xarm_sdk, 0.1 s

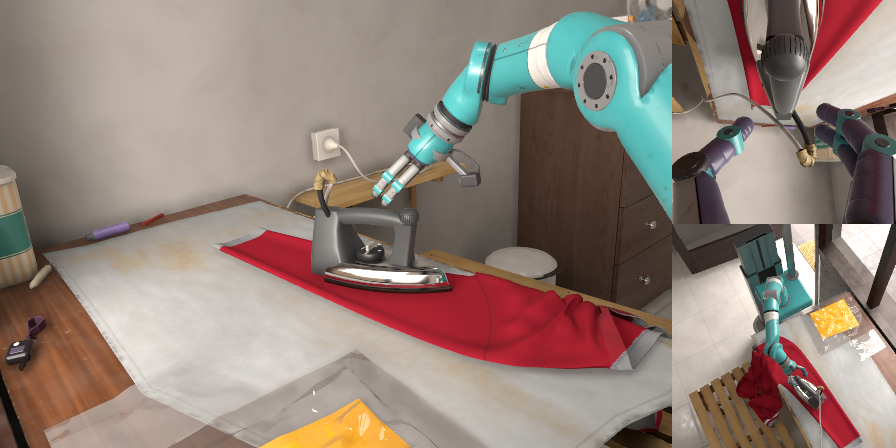R 641 -144 162, 62 24 -74, -37 93 -1, 48, tips 0 -31 122, 10 31 123, -10 31 123. Camera 23 423 407, 76 -56 -33, -61 -79 -8
arm.set_servo_cartesian([641.2, -144.1, 162.5, -179.5, 41.9, -158.0])
arm.set_gripper_position(388)
arm.move_thumb(0.0, -31.3, 121.8)
arm.move_index(9.7, 31.4, 122.7)
arm.move_middle(-9.7, 31.4, 122.7)

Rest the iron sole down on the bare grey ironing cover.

arm.set_servo_cartesian([654.4, -139.1, 142.4, -179.5, 42.0, -158.0])
arm.set_gripper_position(389)
arm.move_thumb(0.0, -33.3, 121.8)
arm.move_index(9.7, 32.4, 122.7)
arm.move_middle(-9.7, 32.4, 122.7)
